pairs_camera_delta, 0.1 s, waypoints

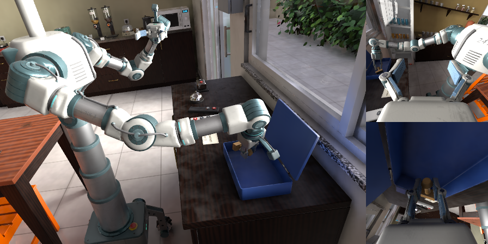R 228 102 823, 14 56 81, -81 54 -23, 25. L -144 -351 976, -19 57 -80, -98 -8 18, 96. Camera 582, -12 -86 -50

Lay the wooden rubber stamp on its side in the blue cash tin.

R: position x=+2 y=+12 z=+6 rotation rx=-0.1 ry=-0.3 rz=-0.5 grip=-9 | L: position x=+0 y=+0 z=+0
